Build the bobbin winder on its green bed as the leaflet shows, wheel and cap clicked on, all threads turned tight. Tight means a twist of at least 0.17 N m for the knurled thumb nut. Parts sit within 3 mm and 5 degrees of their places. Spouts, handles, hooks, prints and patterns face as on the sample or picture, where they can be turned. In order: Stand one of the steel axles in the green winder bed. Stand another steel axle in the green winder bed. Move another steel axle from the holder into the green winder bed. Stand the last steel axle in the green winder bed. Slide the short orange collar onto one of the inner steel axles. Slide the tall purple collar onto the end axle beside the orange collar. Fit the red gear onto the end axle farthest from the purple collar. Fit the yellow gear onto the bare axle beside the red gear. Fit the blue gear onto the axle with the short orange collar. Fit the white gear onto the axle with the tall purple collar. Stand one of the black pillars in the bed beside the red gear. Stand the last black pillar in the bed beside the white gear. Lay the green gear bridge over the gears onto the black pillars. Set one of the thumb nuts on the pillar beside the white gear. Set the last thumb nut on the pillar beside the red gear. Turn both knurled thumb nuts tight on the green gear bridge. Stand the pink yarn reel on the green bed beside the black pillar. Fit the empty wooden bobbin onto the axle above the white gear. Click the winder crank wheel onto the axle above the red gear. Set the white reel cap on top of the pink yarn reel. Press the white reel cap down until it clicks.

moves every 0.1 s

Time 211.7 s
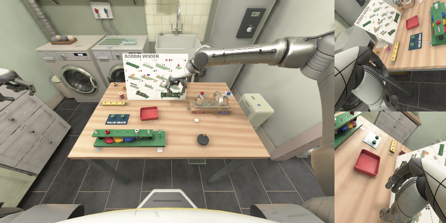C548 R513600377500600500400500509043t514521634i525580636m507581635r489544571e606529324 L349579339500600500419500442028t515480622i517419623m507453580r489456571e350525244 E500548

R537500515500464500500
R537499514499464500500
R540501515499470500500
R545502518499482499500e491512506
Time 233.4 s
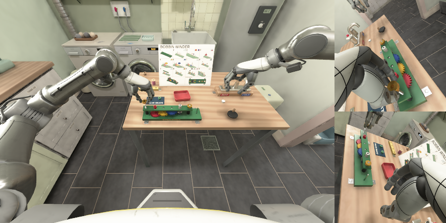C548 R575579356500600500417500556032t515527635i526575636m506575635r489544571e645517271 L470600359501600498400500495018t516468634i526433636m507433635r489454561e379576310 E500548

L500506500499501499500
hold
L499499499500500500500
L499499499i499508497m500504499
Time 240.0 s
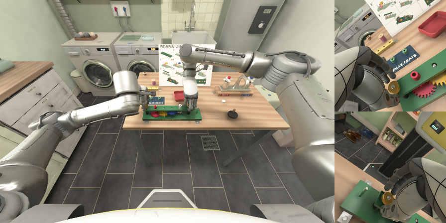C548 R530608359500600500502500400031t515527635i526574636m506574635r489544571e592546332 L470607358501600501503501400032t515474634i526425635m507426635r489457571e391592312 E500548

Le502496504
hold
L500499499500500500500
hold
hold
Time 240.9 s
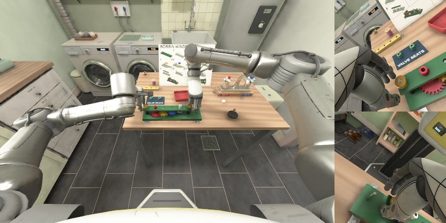C548 R536608359500600501501501400031t515527635i526574636m506574635r489544571e596545331 L464608357500600501508501400032t515474634i526425635m507426635r489457571e385586310 E500548

R493500506 L508500491e505500504
R475500506 L525500495e521499516
R468500501 L532500500e525488523
R470500496 L531500505499500500500i500504500e521479523
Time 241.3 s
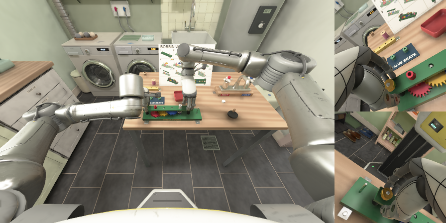C548 R526608361501600500502500400033t515527635i527577636m507574636r489544571e590546333 L473608356500600501508501400033t515474634i526425635m507423636r489457571e390584315 E500548

R479499491 L522499508i500502500e514478517
R496499488i499497500 L504498511e499485505
R511499488i499499500 L488498510e487492495
R525499492 L474499505e476495486
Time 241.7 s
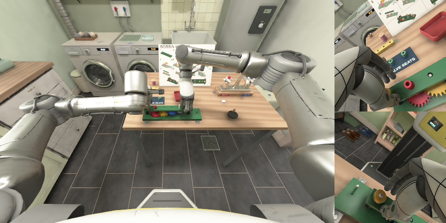C548 R526608357500600501502501400031t515527635i525573636m507574636r489544571e590546333 L473608361500600500508500400032t515474634i525426636m507425635r489457571e391577318 E500548

R532499497 L468499499i500499500
R530499503i500501500 L469499493
R521500507t501505499 L479500488t501494499
R505500510 L496500486t500498500
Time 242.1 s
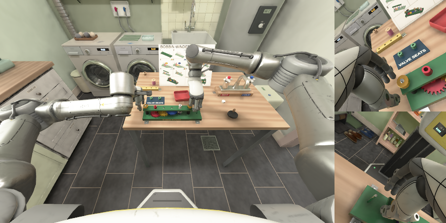C548 R537608359500600500501500400030t515527634i525574636m507574636r489544571e598546330 L463608358500600500509500400031t515473634i526425636m507426635r489457571e381576311 E500548

R489500509t500501500 L513500489
R475499506500500500500 L526499494
R468499501e471501512 L533499500
R470499495e477498508 L530500505i500504500
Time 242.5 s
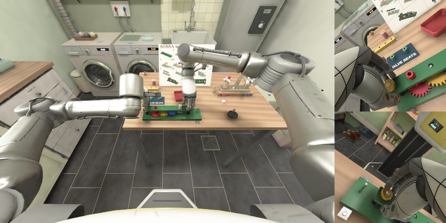C548 R526608361500600500502500400032t515528634i526577636m507575636r489544571e590547333 L473608357500600500509500400033t515473635i525425636m507423636r489457571e388578316 E500548

R479499491i500496499m500498499 L522499508i500502500
R496499488 L505499510
R511499488i500499500 L488499510
R525500492 L474499505
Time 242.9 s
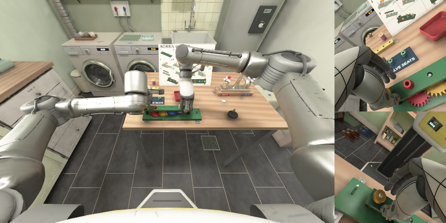C548 R526608357500600500501500400030t515527635i526574635m507573635r489544571e590546333 L473608361500600500508500400031t515473635i525426636m507425635r489457571e391578318 E500548

R532499497 L468499499e470493481
R530499503 L470499493
R521500507t501505499 L479499488t501495499
R505500510 L496500486
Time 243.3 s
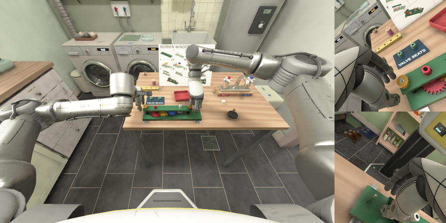C548 R537609359500600500501500400030t515528634i526574636m507573635r489544571e598546330 L463608358500600500509500400031t515473634i525426636m507426635r489457571e381576311 E500548

R489499509 L512500489t500500499
R475499506t500499500 L526499495t500501500
R468500501t500499500e471501512 L533499500
R470500495 L531500504
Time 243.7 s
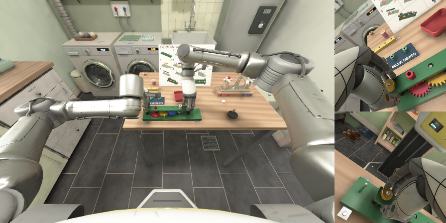C548 R526609361500600500502500400032t515527634i526577636m507574635r489544571e590547333 L473609357500600500509500400033t515473634i526425636m507423636r489457571e388578316 E500548

R479499491 L522499508
R496499488 L504499511
R512499489 L488499510
R525499492 L474499505
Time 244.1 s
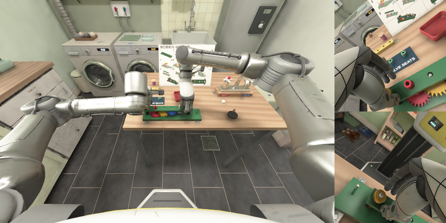C548 R526609357500600500501500400030t515527634i526574636m507574635r489544571e590547333 L473609361500600500508500400032t515474634i526426636m507425635r489457571e391578318 E500548

R532499497 L468499499
R530500503e516499493 L470499493e472494482
R521500507t501505499 L480500488t501495499
R504499510t500502500 L497500486t500498500
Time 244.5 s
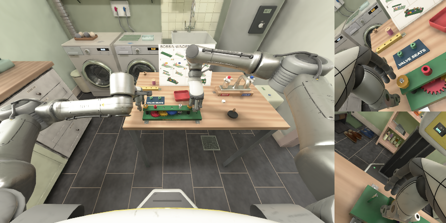C548 R537608359500600500501500400030t515527634i526574636m507574635r489544571e598546330 L463608358500600500509500400031t515473634i526426636m507426635r489457571e381576311 E500548

R489499509 L512499489
R475500505 L526499494
R468500501 L533499500
R470499496 L531500504i500504499
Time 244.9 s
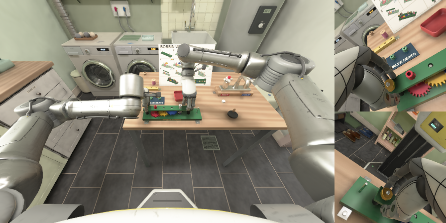C548 R526608361500600500502500400032t515528634i526577636m507574635r489544571e590547333 L473608357500600500509500400032t515473634i526425636m507423636r489457571e388578316 E500548

R479499491e486498505 L522500508
R496499488 L504499511
R512499488 L488498510i500499500
R525499492 L474499505
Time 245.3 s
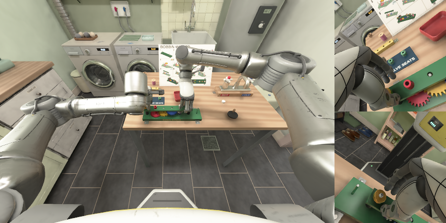C548 R526609357500600500501500400030t515528634i526574636m507574635r489544571e590546333 L473609361500600500508500400031t515473634i526426635m507425635r489457571e391578318 E500548

R532499497 L468499499e470494481
R530500503 L469500493e471494481
R521500507t501505499 L479500488t501495499
R504499510 L496500486
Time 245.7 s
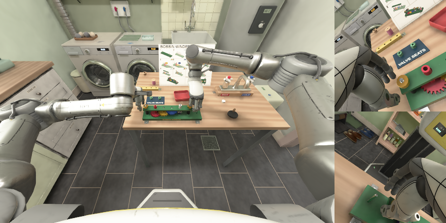C548 R537608359500600500501500400030t515528634i526574636m507574635r489544571e598546330 L463609358500600500509500400031t515473634i526425635m507426635r489457571e381576311 E500548

R489499509t500500499 L512499489t500500499
R475500505t500499500 L526499494t500501500
R469500501e473501510 L533499500
R470500496e476500509 L531500505i500504500
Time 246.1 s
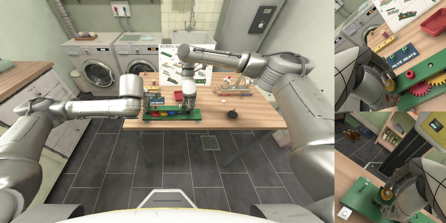C548 R526609361500600500502500400032t515527634i526577636m507574635r489544571e590547333 L473609357500600500509500400033t515473634i526425635m507423636r489457571e388578316 E500548

R480499492 L521500508i500502500
R503499493 L497500504
R522499496 L478498499
R521499498 L480498497
